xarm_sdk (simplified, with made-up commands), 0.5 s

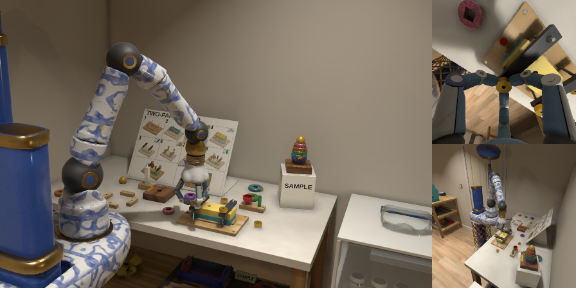R 351 -210 67, -1 1 -100, 19 -98 -1, 22, tips 0 -19 131, 16 9 132, -16 9 131. Base. Camera -926 -798 708, 89 36 -29, 39 -92 4
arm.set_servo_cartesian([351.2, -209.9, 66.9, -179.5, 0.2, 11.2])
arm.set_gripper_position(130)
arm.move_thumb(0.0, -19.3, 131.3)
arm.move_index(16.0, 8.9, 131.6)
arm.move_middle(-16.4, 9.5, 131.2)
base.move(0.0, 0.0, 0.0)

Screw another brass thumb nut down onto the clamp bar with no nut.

arm.set_servo_cartesian([350.9, -209.7, 66.5, -179.8, 0.2, -54.7])
arm.set_gripper_position(39)
arm.move_thumb(0.0, -15.3, 129.1)
arm.move_index(9.4, 6.1, 127.6)
arm.move_middle(-10.3, 5.9, 127.1)
base.move(0.0, 0.1, 0.0)
